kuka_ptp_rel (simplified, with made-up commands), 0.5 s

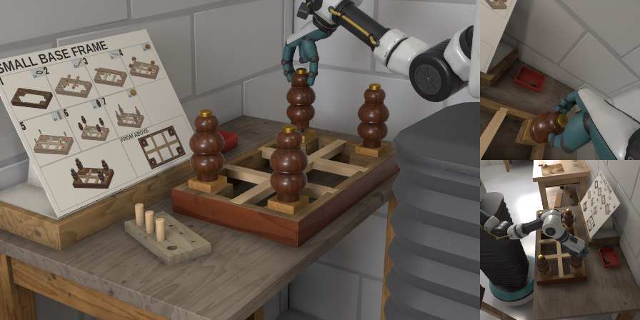R joints 43 18 73 12 -79 3, 629 -387 197, 0 0 -100, 99 -17 0, 40, tips 15 16 124, 24 71 126, 6 71 125, -10 40 59, -21 40 54. Torso joints 404. Base. Camera -251 940 566, 59 -73 -34, -78 -62 -1

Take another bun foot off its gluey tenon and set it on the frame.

PTP_REL {A1 1.96, A2 0.37, A3 1.71, A4 0.18, A5 -3.65, A6 0.08}
GRIP(25.3)
SET_ring({ring_x -0.8, ring_y 1.6, ring_z -1.3})
SET_little({little_x -0.5, little_y 1.4, little_z -1.9})
